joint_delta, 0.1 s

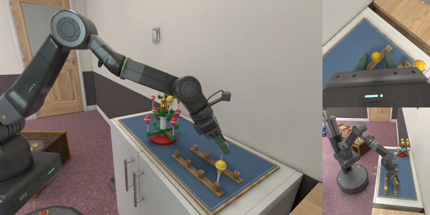R joints -9 52 58 -12 34 20, 834 32 96, 60 -3 -80, -5 -100 0, 44. Torso joints 351. Base. Camera 679 -455 378, -10 94 -32, 99 11 2

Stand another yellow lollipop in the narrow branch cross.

R500500501500499500478 B500500500
